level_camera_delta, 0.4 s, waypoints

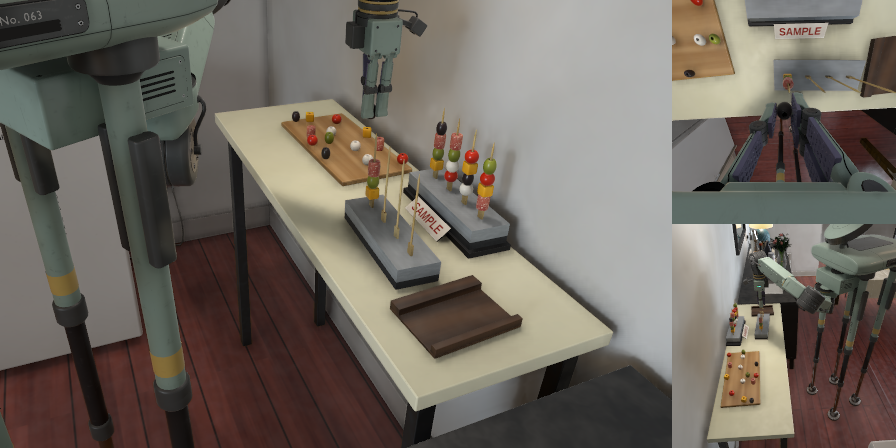R 73 360 975, 0 100 0, 34 0 -94, 18. Base. Camera 598, 2 53 85, 100 -4 0

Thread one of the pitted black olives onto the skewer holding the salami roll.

R502503498500500500499 B500500500
